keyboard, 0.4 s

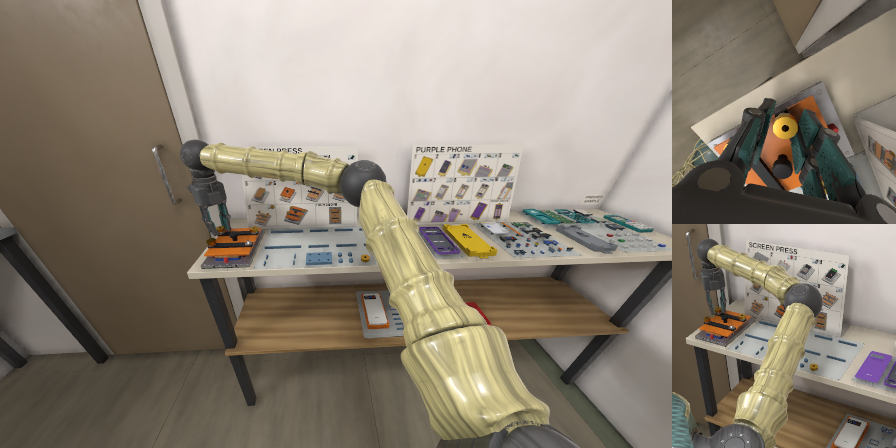R -394 365 659, 1 100 0, 68 0 74, 32. Base. Head -35 28. Camera 432, 0 48 88, 100 0 0

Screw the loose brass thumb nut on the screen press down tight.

> f1 s1 e5 x15
